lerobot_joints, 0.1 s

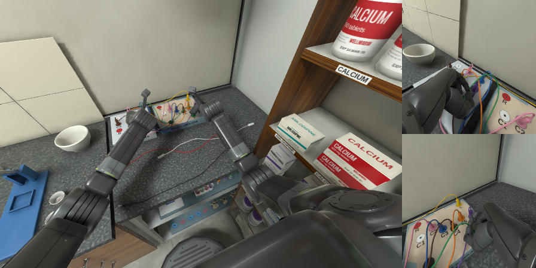R joints 31 12 -12 87 3 -61 74, 651 -215 75, 51 47 -72, 68 -73 1, 0, tips 18 39 105, 19 54 106, 7 44 68, -10 41 60, -21 40 54. L joints 51 -1 -47 62 -12 -71 119, 685 20 75, 59 -37 -72, -53 -85 0, 0, tips 18 -40 104, 19 -54 106, 6 -44 67, -10 -41 60, -21 -40 55. Torso joints 381. Base. Camera 67 -31 571, 62 -25 -74, -37 -93 0
{"right_j1.pos": 31.0, "right_j2.pos": 12.2, "right_j3.pos": -11.7, "right_j4.pos": 86.7, "right_j5.pos": 2.8, "right_j6.pos": -61.1, "right_j7.pos": 74.4, "right_grip.pos": 0, "right_thumb_x.pos": 17.6, "right_thumb_y.pos": 39.4, "right_thumb_z.pos": 105.1, "right_index_x.pos": 19.1, "right_index_y.pos": 54.1, "right_index_z.pos": 106.4, "right_middle_x.pos": 6.7, "right_middle_y.pos": 43.9, "right_middle_z.pos": 68.1, "right_ring_x.pos": -10.0, "right_ring_y.pos": 41.3, "right_ring_z.pos": 59.9, "right_little_x.pos": -21.4, "right_little_y.pos": 40.5, "right_little_z.pos": 54.0, "left_j1.pos": 50.9, "left_j2.pos": -1.2, "left_j3.pos": -46.9, "left_j4.pos": 62.4, "left_j5.pos": -12.5, "left_j6.pos": -70.6, "left_j7.pos": 119.3, "left_grip.pos": 0, "left_thumb_x.pos": 17.8, "left_thumb_y.pos": -39.7, "left_thumb_z.pos": 104.2, "left_index_x.pos": 19.0, "left_index_y.pos": -53.9, "left_index_z.pos": 106.3, "left_middle_x.pos": 6.2, "left_middle_y.pos": -44.3, "left_middle_z.pos": 67.0, "left_ring_x.pos": -10.2, "left_ring_y.pos": -41.1, "left_ring_z.pos": 59.8, "left_little_x.pos": -21.3, "left_little_y.pos": -39.6, "left_little_z.pos": 55.0, "t1.pos": 380.8, "forward.pos": 0.0, "left.pos": 0.0, "turn_left.pos": 0.0}

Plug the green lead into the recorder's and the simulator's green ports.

{"right_j1.pos": 30.9, "right_j2.pos": 12.2, "right_j3.pos": -11.7, "right_j4.pos": 86.6, "right_j5.pos": 2.6, "right_j6.pos": -60.8, "right_j7.pos": 74.4, "right_grip.pos": 14, "right_thumb_x.pos": 17.6, "right_thumb_y.pos": 25.4, "right_thumb_z.pos": 108.1, "right_index_x.pos": 17.1, "right_index_y.pos": 67.1, "right_index_z.pos": 107.4, "right_middle_x.pos": 6.7, "right_middle_y.pos": 43.3, "right_middle_z.pos": 73.9, "right_ring_x.pos": -10.1, "right_ring_y.pos": 40.0, "right_ring_z.pos": 65.7, "right_little_x.pos": -21.4, "right_little_y.pos": 39.5, "right_little_z.pos": 56.0, "left_j1.pos": 50.8, "left_j2.pos": -1.1, "left_j3.pos": -47.0, "left_j4.pos": 62.5, "left_j5.pos": -12.5, "left_j6.pos": -70.6, "left_j7.pos": 119.3, "left_grip.pos": 14, "left_thumb_x.pos": 17.8, "left_thumb_y.pos": -25.7, "left_thumb_z.pos": 107.2, "left_index_x.pos": 17.0, "left_index_y.pos": -67.9, "left_index_z.pos": 107.3, "left_middle_x.pos": 6.2, "left_middle_y.pos": -44.3, "left_middle_z.pos": 70.0, "left_ring_x.pos": -10.2, "left_ring_y.pos": -40.7, "left_ring_z.pos": 62.6, "left_little_x.pos": -20.8, "left_little_y.pos": -39.5, "left_little_z.pos": 58.8, "t1.pos": 380.9, "forward.pos": 0.0, "left.pos": 0.0, "turn_left.pos": 0.0}
